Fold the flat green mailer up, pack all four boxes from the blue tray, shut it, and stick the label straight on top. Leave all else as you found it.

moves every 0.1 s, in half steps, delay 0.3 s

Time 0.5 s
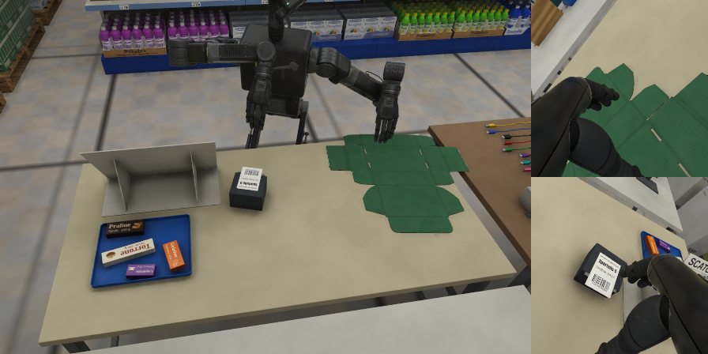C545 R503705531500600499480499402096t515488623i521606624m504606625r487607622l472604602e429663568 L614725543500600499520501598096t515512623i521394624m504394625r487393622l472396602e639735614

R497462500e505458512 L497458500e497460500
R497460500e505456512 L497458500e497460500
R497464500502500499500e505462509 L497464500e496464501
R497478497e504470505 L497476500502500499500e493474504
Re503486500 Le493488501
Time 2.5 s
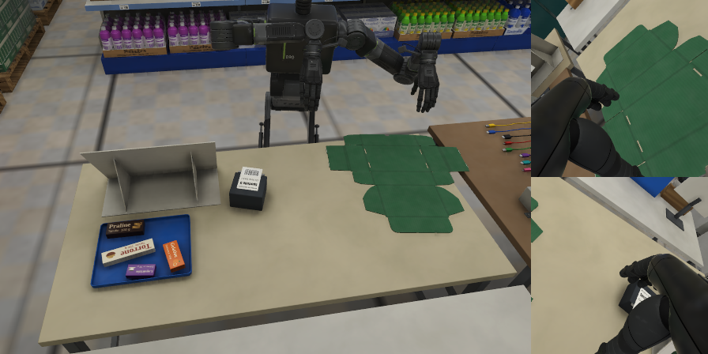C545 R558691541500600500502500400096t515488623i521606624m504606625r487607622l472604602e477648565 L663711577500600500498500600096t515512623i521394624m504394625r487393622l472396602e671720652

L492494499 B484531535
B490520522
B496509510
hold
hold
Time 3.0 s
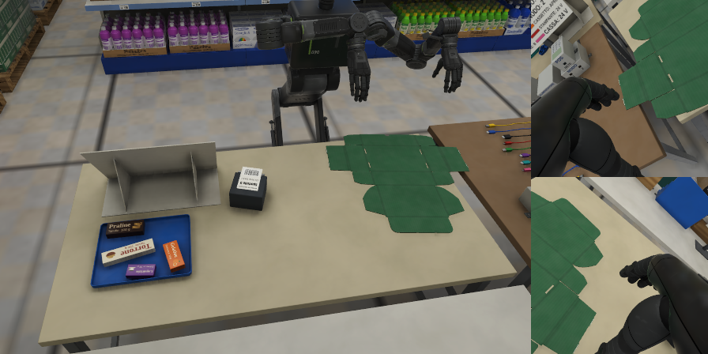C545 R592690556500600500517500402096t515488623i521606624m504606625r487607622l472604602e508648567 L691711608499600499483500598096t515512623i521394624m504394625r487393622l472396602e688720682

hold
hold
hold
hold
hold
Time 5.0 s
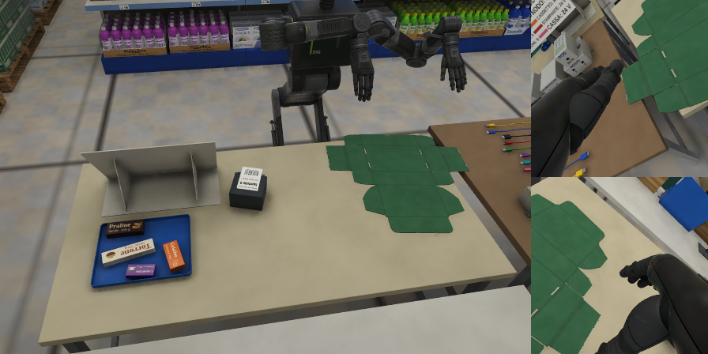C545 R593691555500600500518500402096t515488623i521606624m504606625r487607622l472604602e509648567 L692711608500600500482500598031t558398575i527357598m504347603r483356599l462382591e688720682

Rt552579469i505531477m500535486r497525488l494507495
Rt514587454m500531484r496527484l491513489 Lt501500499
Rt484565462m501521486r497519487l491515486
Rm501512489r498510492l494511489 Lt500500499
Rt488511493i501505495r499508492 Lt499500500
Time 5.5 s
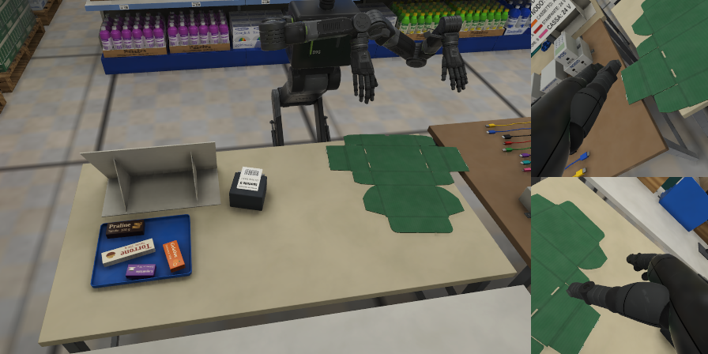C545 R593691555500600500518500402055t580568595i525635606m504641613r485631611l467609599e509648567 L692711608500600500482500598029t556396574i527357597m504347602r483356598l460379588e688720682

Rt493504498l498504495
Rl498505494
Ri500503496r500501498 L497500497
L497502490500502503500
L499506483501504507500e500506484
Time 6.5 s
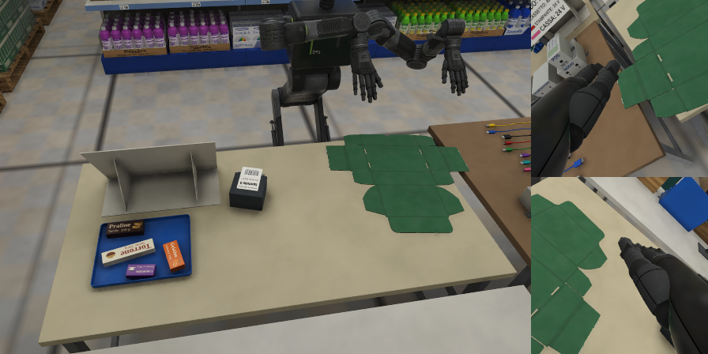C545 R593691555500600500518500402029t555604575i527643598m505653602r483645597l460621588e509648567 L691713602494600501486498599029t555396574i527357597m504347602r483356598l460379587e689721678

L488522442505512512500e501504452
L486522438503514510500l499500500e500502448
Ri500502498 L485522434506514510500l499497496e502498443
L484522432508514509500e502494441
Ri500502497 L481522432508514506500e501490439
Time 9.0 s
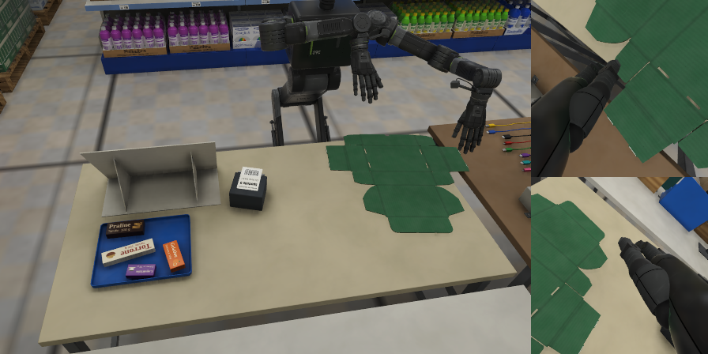C545 R593691555500600500518500402030t555604575i527644596m505653602r483645597l461621588e509648567 L697729549505591542511458590029t555396574i527357597m504347602r483355598l461379588e691694624

hold
hold
L495494504
hold
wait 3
R501500504502500499500
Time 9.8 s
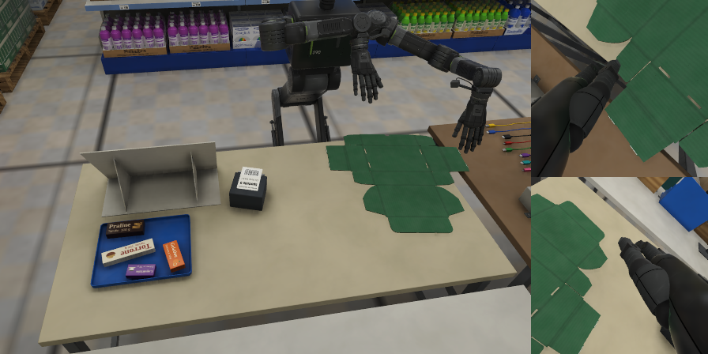C545 R593691555500600500518500402030t555604575i527644596m505653602r483645597l461621588e509648567 L696729549505591542511458590029t555396574i527357597m504347602r483355598l461379588e691694625

R505506509506500495500e503500500 L497496503
R509512516509502492500e504496502
R514516522515504490500e503498500
R520522530521504487500e506498500 L498496501l500501500
R524526537525506484500e504502499
R528528542530508480500e503500500
R532528549536512477500e503498500 Ll499496495
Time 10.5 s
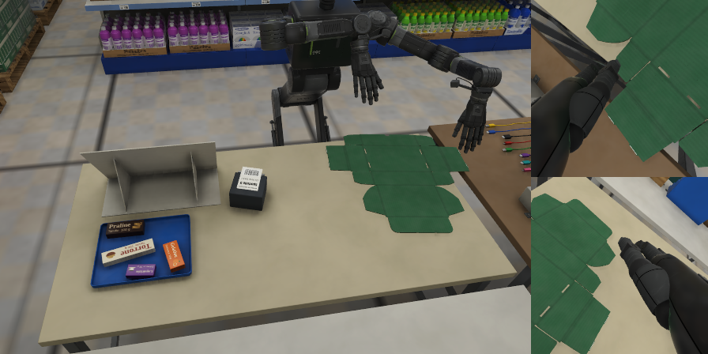C545 R596694559506599509516508402030t555604575i527644596m505653602r483645597l461621588e510647567 L696729549505591542511458590029t555396574i527357597m504347602r483355598l461379588e692694625

R534526555543516476500e503498500
R538524560549522474500e506498500
R541520560553528473500e506500500
R544512560559534473500e506498500
R545504556563542472500l500499500e507496502
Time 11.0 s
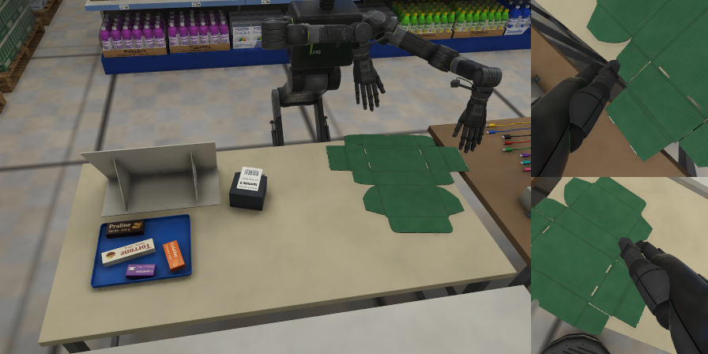C545 R605701572526589538510537408030t555604575i527644596m505653602r483645597l461621588e511647567 L696729549505591542511458590029t555396574i527357597m504347602r483355598l461380589e691693625

R547496549569550473500e505492503
R548490538573556475500e507496502
R551482520576564478500l499504495e507494502
R550480500580570479500e508498501
R547480478581576481500e506498500
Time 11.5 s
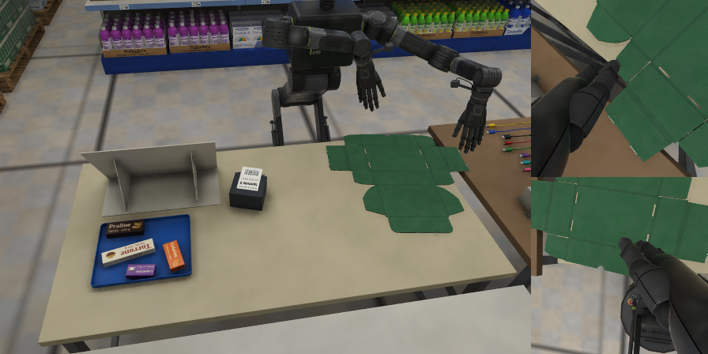C545 R619702588563548561495581442030t555604575i527644596m505653602r483645597l461619590e512645568 L696729549505591542511458590029t555396574i527357597m504347602r483355598l461379588e691694625

R543480455585584480500e504502499
R536476438590590479500e503506497
R528474428600592475500e500514494
R521470432610590472500
R511468438622586470500
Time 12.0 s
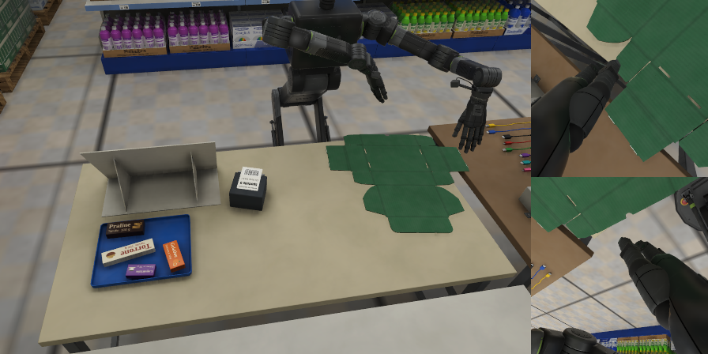C545 R634695581598499519497598519030t555604575i527644596m505653602r483645597l461621588e514645568 L696729549505591542511458590029t555396574i527357597m504347602r483355598l461379588e691693625

R499468446629580466500
R486480449636576465500
R474496457640572467500e479576484
R463514463638570471500e477576488
R455530472635566477500e477582491
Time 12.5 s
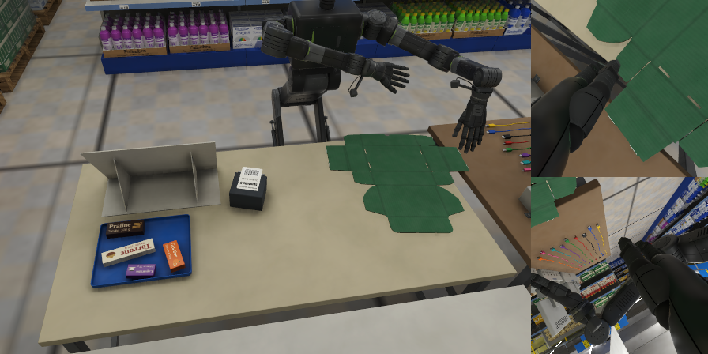C545 R637688561579504439557530576030t555604575i527644596m505653602r483645597l461621588e510658564 L696729549505591542511458590029t555396574i527357597m504347602r483355598l461379588e691693625

R448548482632564482500e478582495
R440556488629566487500e479576500
R437560491618568494500e485566505
R436562484599566505500e491560505
R438558474577564513500e501544504
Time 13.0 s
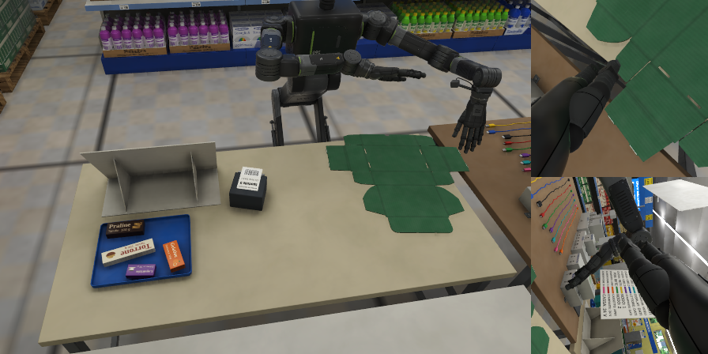C545 R626699553545574450587451507030t555604575i527644596m505653602r483645597l461621588e504678562 L696729549505591542511458590029t555396574i527357597m504347602r483355598l461379588e692694625

R440556467559558520500e510532502
R442546466545552525500e514522501 Ll500501500
R443542470538548526500e517520501
R444536477532542525500e517516501
R444532484529538525500e517516501 Ll499496495
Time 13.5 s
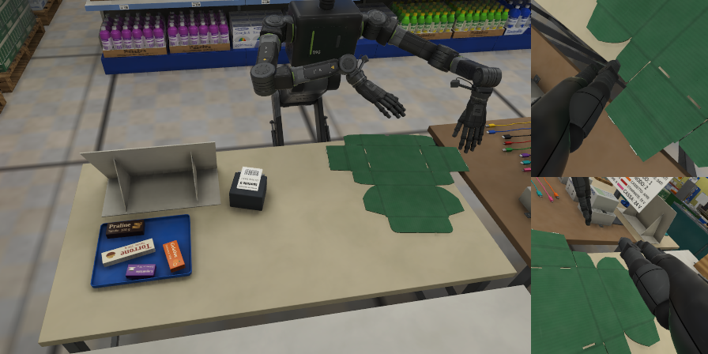C545 R609716548522598499569484430030t555604575i527644596m505653602r483645597l461621588e503690563 L696729549505591542511458590029t555396574i527357597m504347602r483355598l461379588e692694625

R447526493528534523500e517514501
R452524499525530523500e514512501
R457518502523526520500e514510501
R461514504521522519500e511510501
R465510506517518517500l500499500e510508502
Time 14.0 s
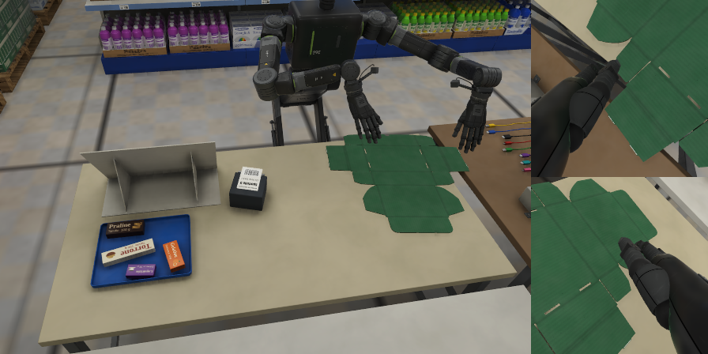C545 R594725545503597523539520410030t555604575i527644596m505653602r483645597l461621588e506694564 L696729549505591542511458590029t555396574i527357597m504347602r483355598l461380589e692694625

R472508508513514512500e508506501
R480504507511512509500e506504500
R483502504509508508500l499504495e506504500
R490500503504504505500
R494500502
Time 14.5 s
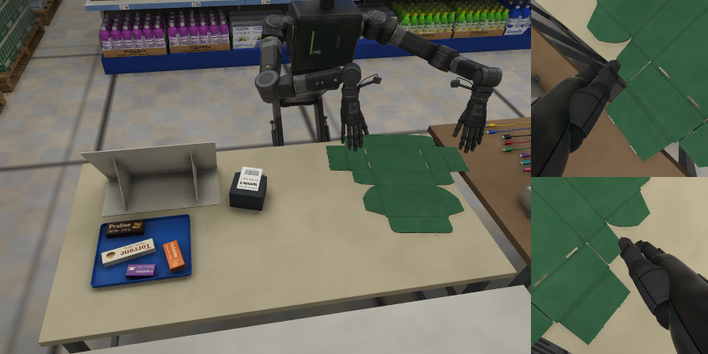C545 R585729546495592539518539410030t555604575i527644596m505653602r483645597l461618591e508696564 L696729549505591542511458590029t555396574i527357597m504347602r483355598l461379588e692694625

hold
R497498503500500500500
hold
R498498501
hold
R498508501 L498508501
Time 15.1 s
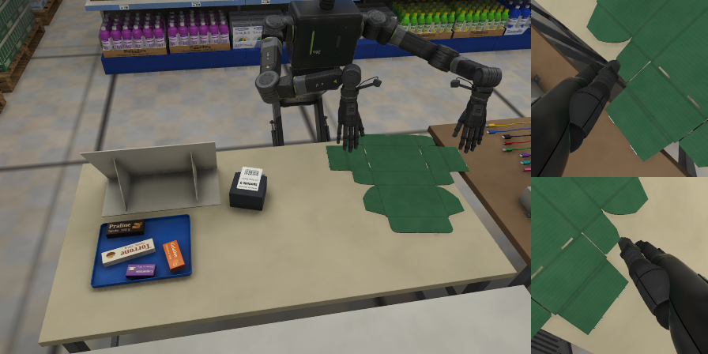C545 R584729547493591542514542410030t555604575i527644596m505653602r483645597l461620588e508697564 L696729549505591542511458590029t555396574i527357597m504347602r483355598l461379588e692694625

R497534503e492498499 L498534501
R494558502e488506502 L497558503
R496568501500500500500e492520506 L497570503502500499500
R497558503 L498558501
R497532503 L498532501
hold
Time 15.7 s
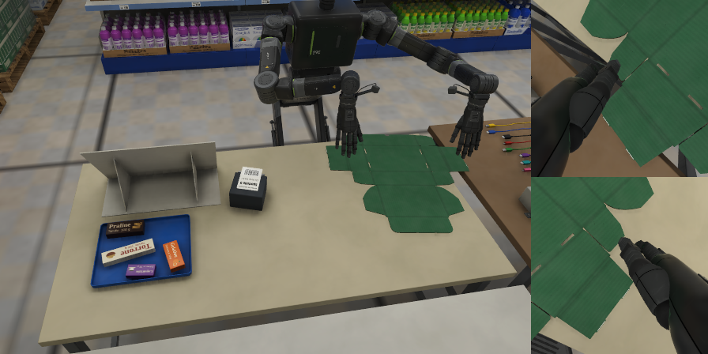C545 R584740547493591542515542411030t555604575i527644596m505653602r483645597l461621588e506699565 L696739549505590542511457590029t555396574i527357597m504347602r483355598l461379588e691698626

hold
hold
hold
hold
R496496501 L498498501
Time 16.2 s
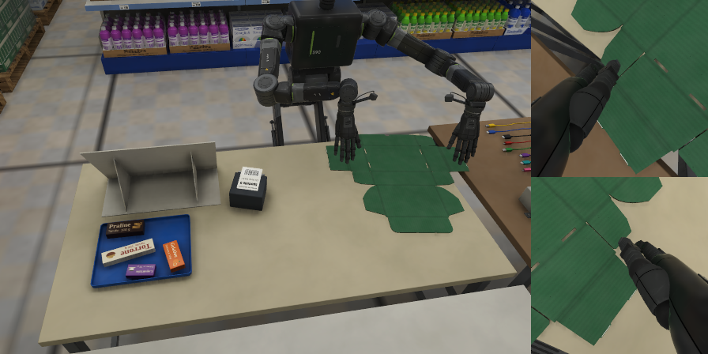C545 R583744547493591542515542411030t555604575i527644596m505653602r483645597l461621588e506701566 L696744549505590542510457590029t555396574i527357597m504347602r483355598l461379588e691699626

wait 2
Ll500501500
hold
R500508500 L500508500
R503538500 L504534499l499496495
R503562500 L506556498
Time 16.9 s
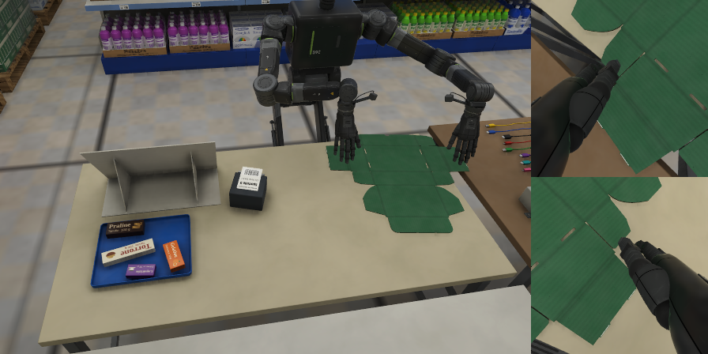C545 R583744547493591542515542411030t555604575i527644596m505653602r483645597l461621588e505701566 L697744549505590542510457590029t555396574i527357597m504347602r483355598l461381590e691699626

R503564500 L504558499
R500552500 L500544500500502500500
R498538504 L498520501
R497524503
R498510501m500500501
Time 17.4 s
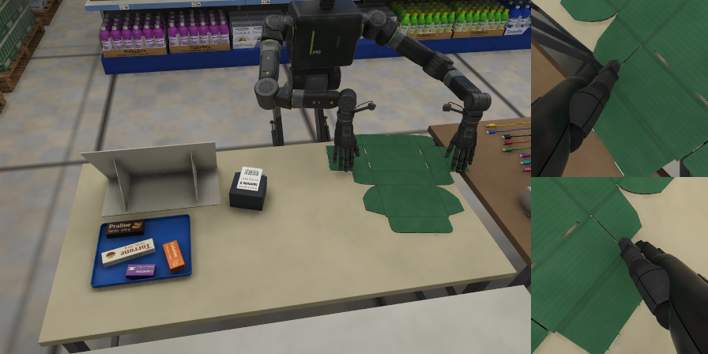C545 R584757546493590542515543411030t555604575i527644596m505653602r483645597l461621588e506707568 L698756548505590543511457590029t555396574i527357597m504347602r483355598l461380588e689703626

Rm500499502l500499500
Rm500500501
L497498500
R497504503l499504495 L497502500
R500506506m500497502 L496510501
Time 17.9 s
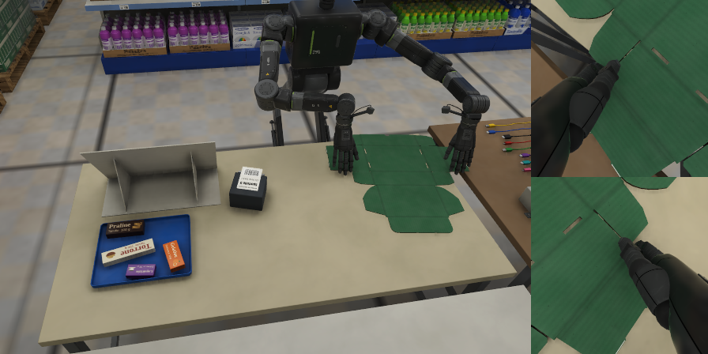C545 R584760546493591540515541410030t555604575i527644596m504653602r483645597l461619590e506709569 L698757549505590542511457590029t555396574i527357597m504347602r483355598l461379588e689704626

R505508512m500497503 L490516506
R512506524m500499501 L480510517
R506504532m502499500 L470500526
R482504528m504499501 L456496532500496500500
R453502519506496500500m504496504e457498502 L445496531
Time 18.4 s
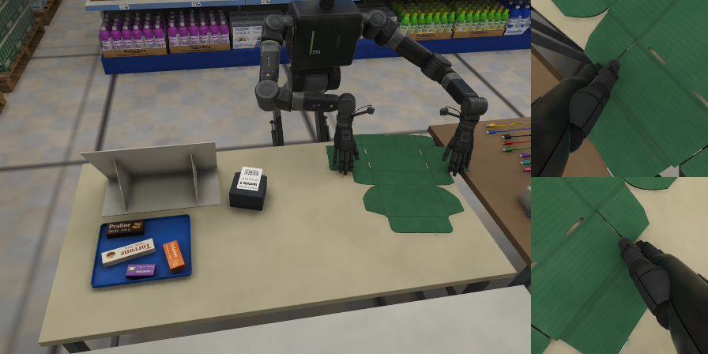C545 R585760548494592539514540409031t555604575i527644596m501655600r483645597l461620588e507709569 L696760550505590543511457590029t555396574i527357597m504347602r483355598l461379588e689705627

R439500515506494500500m502498503 L440496528500496500500m501500500
R435502513m499497504 L434498527500498503500m504500500
R438502514504496502500m497497504 L430502529500500503500m513500501e507502520
R439502512504496502500m497495506 L432506532501500502500m512501502
R441502514m496494507 L436508533m508502503
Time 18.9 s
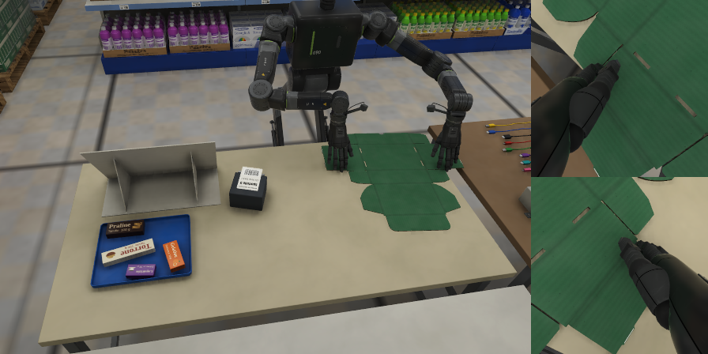C545 R576760552492591540517541410032t555604575i527644596m509658596r483645597l461621588e497709570 L684759557504591542506458591030t555396574i527357597m495346600r481356598l461379588e692707636

R444502514504498502500m496494507 L438508532504498502500m507503504
R441502514504496502500m495494507 L439508531504498502500m507504505
R438502514m494494507 L439506531504498502500m508505506
R438502514504498502500m494493508 L437504530506498500500
R438504514504498502500m494493508 L437504530506498500500m507506507
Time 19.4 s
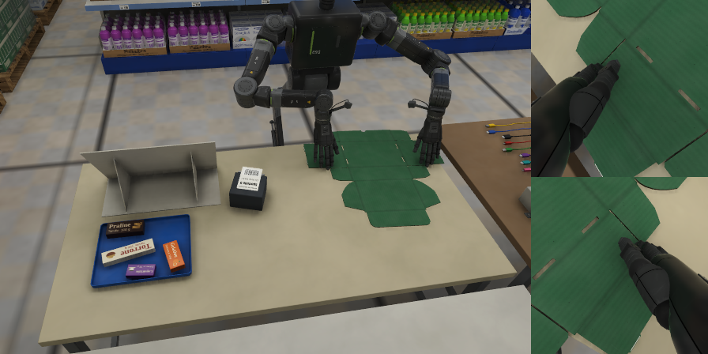C545 R562760555490591539521540411031t555604575i527644596m508656598r483645597l461621588e483709574 L667760564502591540504460591031t555396574i527357597m503343597r483355598l461379588e693708640

R438504514506498500500m494493509 L437504530m505507508
R438504514507498502500m495492509 L439504531507498502500
R436504515505498503500e451482526 L438504529507498502500m505508509
R436504515505498503500m494491509 L438506529m505509509
R436506515507498502500m494493507 L437506530506500500500m504509509l500501500
